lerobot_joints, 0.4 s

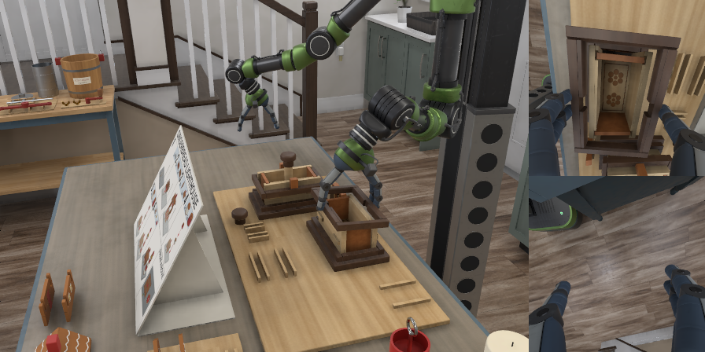R joints 18 38 39 -13 -115 -19, 569 -399 -15, 0 0 -100, 100 0 0, 126, tips 0 -75 146, 12 74 147, -12 74 147. L joints 52 -7 124 27 -80 145, 365 490 124, 9 2 -100, 97 22 9, 114, tips 0 65 146, 12 -66 147, -12 -66 147. Torso joints 813. Base. Camera 554 1509 699, 0 -90 -44, -100 2 -4
{"right_j1.pos": 17.7, "right_j2.pos": 37.8, "right_j3.pos": 39.4, "right_j4.pos": -12.5, "right_j5.pos": -115.3, "right_j6.pos": -19.1, "right_grip.pos": 100, "right_thumb_x.pos": 0.0, "right_thumb_y.pos": -74.8, "right_thumb_z.pos": 145.6, "right_index_x.pos": 11.5, "right_index_y.pos": 73.6, "right_index_z.pos": 146.7, "right_middle_x.pos": -11.5, "right_middle_y.pos": 73.6, "right_middle_z.pos": 146.7, "left_j1.pos": 52.2, "left_j2.pos": -6.8, "left_j3.pos": 123.8, "left_j4.pos": 27.3, "left_j5.pos": -80.3, "left_j6.pos": 145.0, "left_grip.pos": 90, "left_thumb_x.pos": 0.0, "left_thumb_y.pos": 65.1, "left_thumb_z.pos": 146.3, "left_index_x.pos": 11.5, "left_index_y.pos": -65.8, "left_index_z.pos": 146.7, "left_middle_x.pos": -11.5, "left_middle_y.pos": -65.8, "left_middle_z.pos": 146.8, "t1.pos": 813.0, "forward.pos": 0.0, "left.pos": 0.0, "turn_left.pos": 0.0}

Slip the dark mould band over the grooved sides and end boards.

{"right_j1.pos": 17.7, "right_j2.pos": 37.8, "right_j3.pos": 39.4, "right_j4.pos": -12.5, "right_j5.pos": -115.3, "right_j6.pos": -19.1, "right_grip.pos": 100, "right_thumb_x.pos": 0.0, "right_thumb_y.pos": -74.8, "right_thumb_z.pos": 145.6, "right_index_x.pos": 11.5, "right_index_y.pos": 73.6, "right_index_z.pos": 146.7, "right_middle_x.pos": -11.5, "right_middle_y.pos": 73.6, "right_middle_z.pos": 146.7, "left_j1.pos": 51.8, "left_j2.pos": -6.8, "left_j3.pos": 122.5, "left_j4.pos": 27.2, "left_j5.pos": -78.9, "left_j6.pos": 144.8, "left_grip.pos": 78, "left_thumb_x.pos": 0.0, "left_thumb_y.pos": 29.6, "left_thumb_z.pos": 148.0, "left_index_x.pos": 11.5, "left_index_y.pos": -34.8, "left_index_z.pos": 149.7, "left_middle_x.pos": -11.5, "left_middle_y.pos": -35.6, "left_middle_z.pos": 149.7, "t1.pos": 813.1, "forward.pos": 0.0, "left.pos": -0.1, "turn_left.pos": 0.0}
